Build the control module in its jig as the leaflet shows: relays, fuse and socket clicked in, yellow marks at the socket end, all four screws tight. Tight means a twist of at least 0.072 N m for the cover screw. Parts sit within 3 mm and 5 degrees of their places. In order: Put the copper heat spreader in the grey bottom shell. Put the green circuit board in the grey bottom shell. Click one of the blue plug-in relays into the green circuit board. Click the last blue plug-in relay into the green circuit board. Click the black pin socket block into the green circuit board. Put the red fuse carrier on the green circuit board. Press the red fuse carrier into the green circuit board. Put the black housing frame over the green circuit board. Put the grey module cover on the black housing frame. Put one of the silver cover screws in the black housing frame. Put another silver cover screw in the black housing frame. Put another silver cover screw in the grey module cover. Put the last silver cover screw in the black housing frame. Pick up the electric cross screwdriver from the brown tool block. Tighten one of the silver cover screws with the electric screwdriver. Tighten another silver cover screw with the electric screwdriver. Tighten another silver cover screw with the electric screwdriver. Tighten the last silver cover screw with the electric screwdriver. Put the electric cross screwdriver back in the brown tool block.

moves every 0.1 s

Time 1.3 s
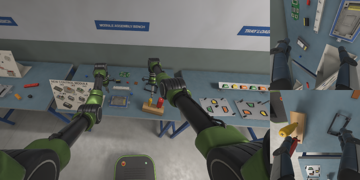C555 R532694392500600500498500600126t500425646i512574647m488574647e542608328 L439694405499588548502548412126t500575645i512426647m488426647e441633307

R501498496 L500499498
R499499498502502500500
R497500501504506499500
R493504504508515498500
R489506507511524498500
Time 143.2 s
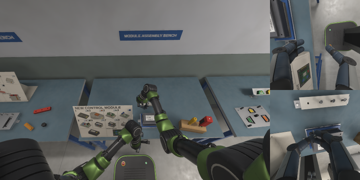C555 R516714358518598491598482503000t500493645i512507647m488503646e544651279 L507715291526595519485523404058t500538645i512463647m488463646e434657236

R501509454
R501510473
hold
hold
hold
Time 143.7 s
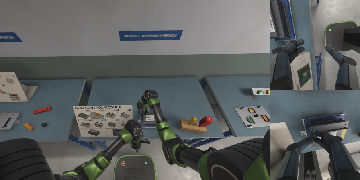C555 R517717346518598490598482503000t500493645i512507647m488503646e546655269 L507715291525595519485523404058t500538645i512463647m488463646e434657237

hold
hold
hold
hold
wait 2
R499500499501500500500
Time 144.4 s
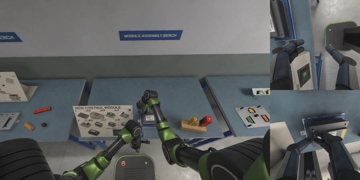C555 R517717346518598490598482503000t500493645i512507647m488503646e546655269 L507715291525595519485523404058t500538645i512463647m488463646e434657237

R499500499502500500500
R499501499503500500500
R500501499503500500500
R500503499503500500500
R500505499
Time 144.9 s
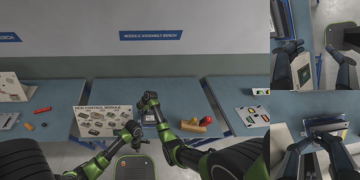C555 R517718346518598493598482502000t500493645i512507647m488503646e547655267 L507715291525595519485523404058t500538645i512463647m488463646e434657237

R500506499
R500506499
R500504499
hold
hold
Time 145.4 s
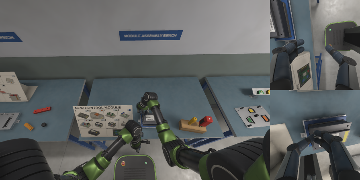C555 R517720346518598494598482502000t500493645i512507647m488503646e547655267 L507715291525595519485523404058t500538645i512463647m488463646e434657237

hold
Rt500502500i500497499m500499500
Rt500500499i500499500m500499500
Rt500498500i500502500m500502500
Rt500497500i500503500m500503500
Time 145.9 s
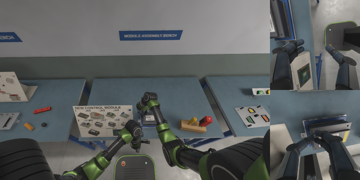C555 R517720346518598494598482502000t500492645i512508647m488504646e547655267 L507715291525595519485523404058t500538645i512463647m488463646e434657237

Rt500496500i500504500m500505500
Rt500493500i500507500m500509500
Rt500495500
Ri500503500m500506501
hold
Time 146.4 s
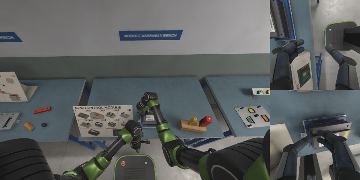C555 R517720346518598494598482502012t500485645i512514647m488513647e547655267 L507715291525595519485523404058t500538645i512463647m488463646e434657237

hold
R503496502m500501500
R508490507
R518488518
R530493531499500500500
R540501541498499500500
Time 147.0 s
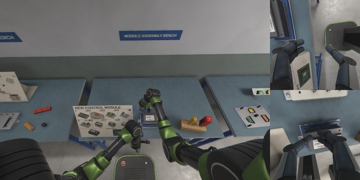C555 R523717353518598493598482502012t500485645i512514647m488514647e547654271 L507715291525595519485523404058t500538645i512463647m488463646e434657237

R545507547
R547510548498500500500
R547512548498500500500
R542514543
R533515534
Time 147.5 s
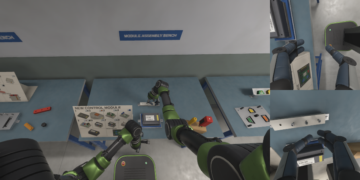C555 R541723372517598490598483503012t500485645i512514647m488514647e551646292 L507715291525595519485523404058t500538645i512463647m488463646e434657236

R522517522
R511517511
R505517504
R501516500
R500513499
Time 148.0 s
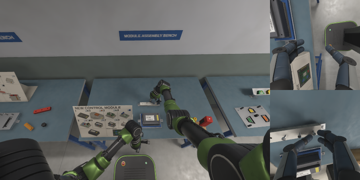C555 R546730377518598490598483503012t500485645i512514647m488514647e553639302 L507715291525595519485523404058t500538645i512463647m488463646e434657236

R499508498500500500500
hold
hold
Rt500499501
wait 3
Rt500505500i500494500m500495500
hold
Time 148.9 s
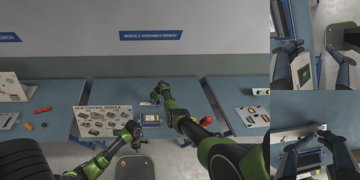C555 R546731377518598490598483503010t500486646i512513647m488513647e553638304 L507715291525595519485523404058t500538645i512463647m488463646e434657236

R500500499t500505500i500494500m500495500
Rt500505500i500494500m500495500
Rt500505500m500495500
Rt500502499i500497499m500498499
Rt500504498i500495497m500497498
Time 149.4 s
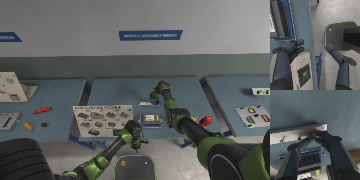C555 R546731377518598490598483503000t500493646i512507648m488506647e553638304 L507715291525595519485523404058t500538645i512463647m488463646e434657236

hold
Rt500504498i500495498m500497499
hold
hold
Rt500502499i500496499m500499500
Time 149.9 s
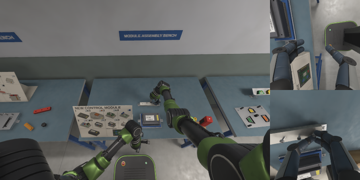C555 R546732377518598490598483503000t500494644i512506647m488504645e553638304 L507715291525595519485523404058t500538645i512463647m488463646e434657236

R499498499t500501500i500497499
hold
R499498499
Rt500502499
hold
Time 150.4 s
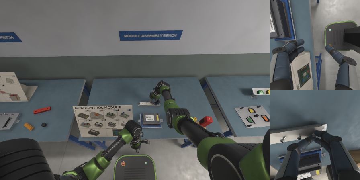C555 R546731377518598490598483503000t500494645i512506647m488504646e553638304 L507715291525595519485523404058t500538645i512463647m488463646e434657236

hold
Rt500501500i500498500m500499500
Rt500499500i500499500m500499500
Rt500498500i500501500m500502500
Rt500497500i500503500m500503500
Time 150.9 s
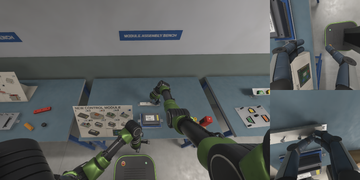C555 R546731377518598490598483503000t500492645i512507648m488504646e553638304 L507715291525595519485523404058t500538645i512463647m488463646e434657236

Rt500496500i500504499m500505500
Rt500493500i500508499m500507500
Rm500507500
Ri500504500m500505501
Rm500503501
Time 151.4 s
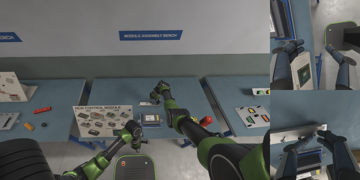C555 R546731377518598490598483503011t500485645i512514646m488513646e553638304 L507715291525595519485523404058t500538645i512463647m488463646e434657236

hold
hold
Rm500501500
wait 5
R500499498
hold
hold
hold
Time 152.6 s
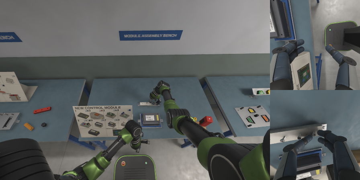C555 R546731376518598490598483503013t500485645i512514647m488514647e553638303 L507715291525595519485523404058t500538645i512463647m488463646e434657236

R499499500
R499499501500500499500
hold
R499499500
hold
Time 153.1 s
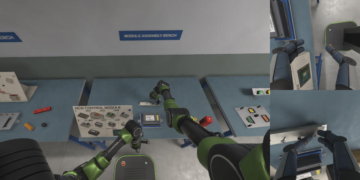C555 R545731377518598490598482503013t500485645i512514647m488514647e552638304 L507715291525595519485523404058t500538645i512463647m488463646e434657236

hold
Rt500504500i500495500m500495500
hold
Rt500504500i500495500m500495500
Rt500504500i500495500m500495500
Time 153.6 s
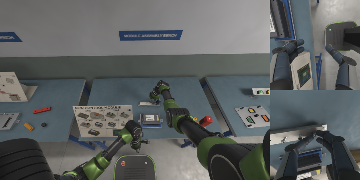C555 R545731377518598490598482503004t500489645i512510647m488510647e552638304 L507715291525595519485523404058t500538645i512463647m488463646e434657236

Rt500504500i500495500m500495500
Rt500504501i500499500m500495500
Rt500502499i500497499m500498499
Rt500504498i500495498m500497498
Rt500501498i500496498m500499499
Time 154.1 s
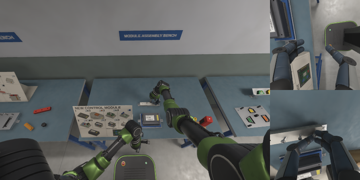C555 R545731377518598490598482503000t500493645i512507647m488504646e552638304 L507715291525595519485523404058t500538645i512463647m488463646e434657236

Rt500502500i500496499m500499500
Rt500502500
hold
hold
hold
Rt500501500i500499500
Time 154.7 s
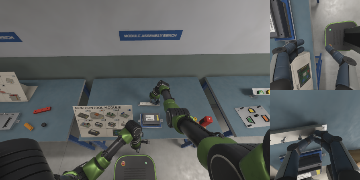C555 R545731377518598490598482503000t500493645i512507647m488504646e552638304 L507715291525595519485523404058t500538645i512463647m488463646e434657236

Rt500499500i500501500m500501500
Rt500498500i500502500m500502500
Rt500496500i500503500m500504500
Rt500495500i500504500m500505500
Rt500494500i500506499m500508500
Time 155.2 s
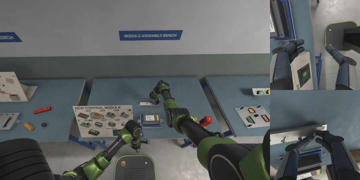C555 R545731377518598490598482503004t500488645i512510647m488508646e552638304 L507715291525595519485523404058t500538645i512463647m488463646e434657236

R500499499
Rt500497500m500505501
hold
hold
hold
R500499500t500499500
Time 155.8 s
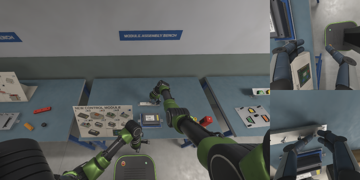C555 R545731377518598490598482503012t500485645i512514646m488514647e552638304 L507715291525595519485523404058t500538645i512463647m488463646e434657236

hold
R499499501
hold
hold
hold
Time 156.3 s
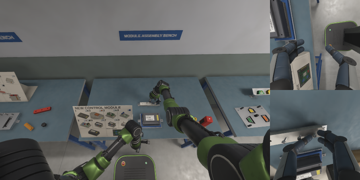C555 R545731378518598490598482503013t500485645i512514646m488514647e552637305 L507715291525595519485523404058t500538645i512463647m488463646e434657236

Rt500503501i500497501m500495500
Rt500504501i500496501
Rt500505500i500495500m500494500
Rt500506500i500494500m500494500
Rt500506500i500494500m500494500
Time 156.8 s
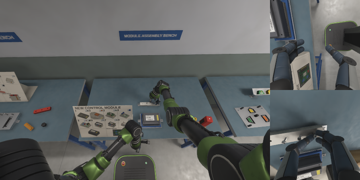C555 R545731378518598490598482503000t500491646i512509647m488507647e552637305 L507715291525595519485523404058t500538645i512463647m488463646e434657236

Rt500505500i500494500
Rt500504498i500496498m500497498
R500499498t500505497i500495497m500497498
hold
Rt500505498i500494498m500496499
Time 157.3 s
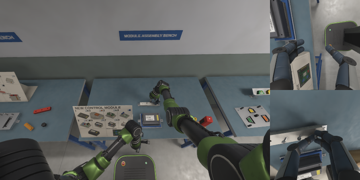C555 R545731377518598490598482503000t500494645i512507647m488504646e552637305 L507715291525595519485523404058t500538645i512463647m488463646e434657236

hold
hold
R500495498
R500491498
R500486497
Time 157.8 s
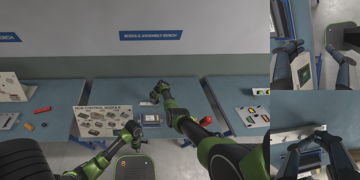C555 R545730377518598490598482503000t500494645i512506647m488503646e552638304 L507715291525595519485523404058t500538645i512463647m488463646e434657236

R500482497
R500476497
R500472494
R501469482
R501470467
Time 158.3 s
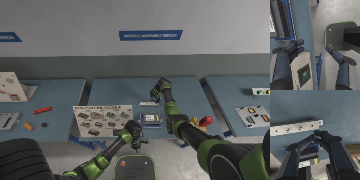C555 R546720374518598490598482503000t500494645i512506647m488503646e552643297 L507715291525595519485523404058t500538645i512463647m488463646e434657236

R502476452
R502484443500500500500
R502492440
R501498443
R501505454
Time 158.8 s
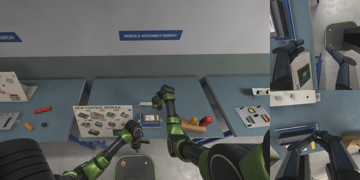C555 R546715353518598491598482503000t500494645i512506647m488503646e552654274 L507715291525595519485523404058t500538645i512463647m488463646e434657237

R500510468
R500510482
hold
R500502497
hold
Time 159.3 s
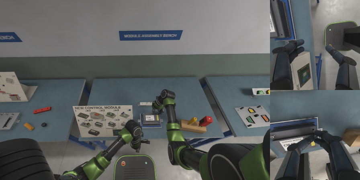C555 R546718347518598490598482504000t500494645i512506647m488503646e552656266 L507715291525595519485523404058t500538645i512463647m488463646e434657237

hold
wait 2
R499499500501501501500
R499499501
R499499501
R499499500500500501500
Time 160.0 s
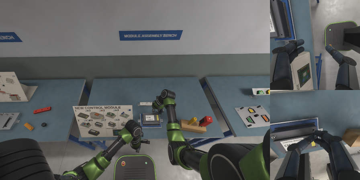C555 R546717347517598491598483503000t500494645i512506647m488503646e552656266 L507715291525595519485523404058t500538645i512463647m488463646e434657237

hold
hold
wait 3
R500500499501500500500
R500500499502500501500
R500501499502500502500
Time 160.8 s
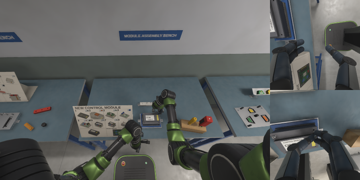C555 R546717347517598491599483503000t500494645i512506647m488503646e553656266 L507715291525595519485523404058t500538645i512463647m488463646e434657237

R500501499502500503500
R500502499502500503500
R500504499
R500505499
R500506499
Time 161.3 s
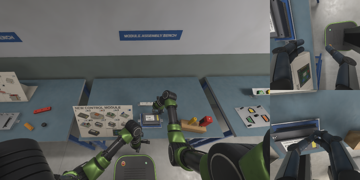C555 R546719347513599494599487502000t500494645i512506647m488503646e553656265 L507715291525595519485523404058t500538645i512463647m488463646e434657237

R500505499
hold
hold
hold
Rt500503499i500496498m500498499
Rt500501500i500498500m500499500
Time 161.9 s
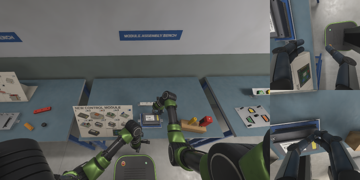C555 R546720347513599494599487502000t500494645i512506647m488503646e553656265 L507715291525595519485523404058t500538645i512463647m488463646e434657237

Rt500499500i500501500m500501500
Rt500498500i500502500m500502500
Rt500497500i500503500m500504500
Rt500496500i500504500m500505500
Rt500493500i500507500m500509501
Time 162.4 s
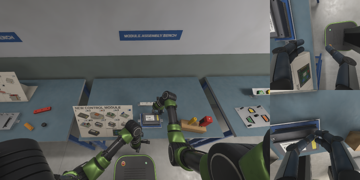C555 R546720347513599494599487502001t500490646i512510647m488506646e553656265 L507715291525595519485523404058t500538645i512463647m488463646e434657237

hold
Ri500503499m500506500
hold
R499499500
R496493504
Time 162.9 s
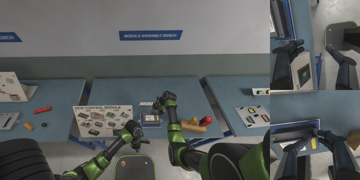C555 R546720347513599494599487502013t500484646i512514646m488514646e553656265 L507715291525595519485523404058t500538645i512463647m488463646e434657237

R491488511
R482490524500500499500
R473497537499500498500
R466505546498499497500
R464508550498499497500
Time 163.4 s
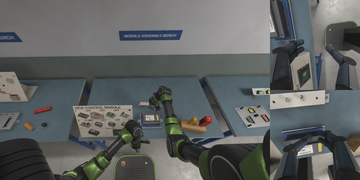C555 R539718358515599492599485503013t500484646i512514646m488514646e551653277 L507715291525595519485523404058t500538645i512463647m488463646e434657237

R464511549498499497500
R466513546499500498500
R473514535
R482515523
R491516511501500500500
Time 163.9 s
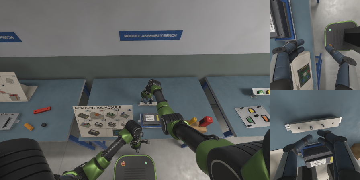C555 R527724375518598490598482504013t500484646i512514646m488514646e545641299 L507715291525595519485523404058t500538645i512463647m488463646e434657236

R496516505
R499516501
R500515499
R500510499
hold
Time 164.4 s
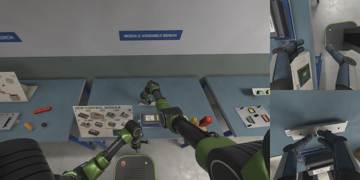C555 R525731377518598490598482504013t500484646i512514646m488514646e544637304 L507715291525595519485523404058t500538645i512463647m488463646e434657236

hold
hold
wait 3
R501500499499500500500
R502500500
hold
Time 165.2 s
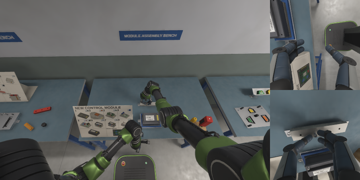C555 R526731377518598490598482504013t500485645i512514646m488514646e544636306 L507715291525595519485523404058t500538645i512463647m488463646e434657236

hold
hold
Rt500504500i500496500m500496500
hold
Rt500505500i500496500m500496500
